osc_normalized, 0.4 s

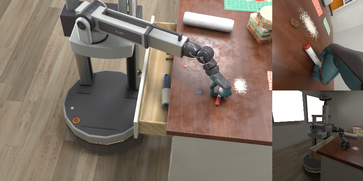R 392 686 900, 44 -9 -89, 22 98 1, 1, tips 17 32 104, 18 61 105, 6 36 87, -9 31 78, -18 32 70. Camera 1478 455 2259, -62 -10 -78, -14 99 -2

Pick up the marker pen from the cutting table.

[-0.028, -0.005, 0.060, -0.001, -0.001, 0.027, 1.00, 0.006, 0.011, -0.010, 0.006, -0.020, -0.005, 0.007, -0.018, -0.035, 0.001, -0.010, -0.039, 0.010, -0.009, -0.048]
